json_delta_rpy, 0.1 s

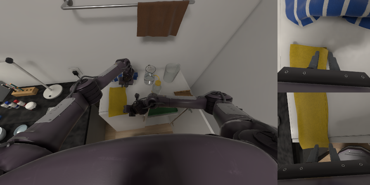R 390 52 383, 27 48 -83, 3 -87 -50, 29. L 622 62 383, 20 26 -94, 3 -97 -26, 26. Base. Camera 126 -9 1039, 53 -6 -84, -11 -99 0

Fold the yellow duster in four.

{"right": {"position": {"x": -0.4, "y": -4.1, "z": 4.0}}, "left": {"position": {"x": -1.3, "y": -3.6, "z": 3.7}}}
